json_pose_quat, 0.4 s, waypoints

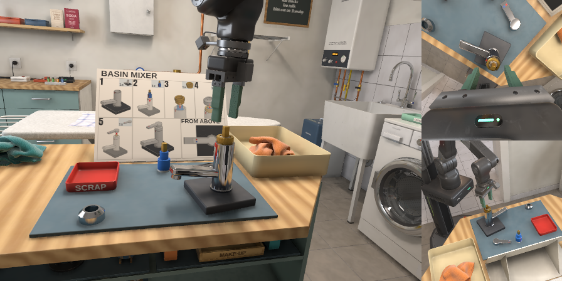R 521 -200 207, 4 2 -100, -1 -100 -2, 57. Camera 199 318 330, 54 -79 -29, -81 -58 6
{"arm": {"position": [0.521, -0.200, 0.207], "rotation": [0.008, -1.000, 0.003, -0.019], "gripper": 0.057}}

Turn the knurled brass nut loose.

{"arm": {"position": [0.518, -0.203, 0.158], "rotation": [0.002, -1.000, 0.012, 0.003]}}
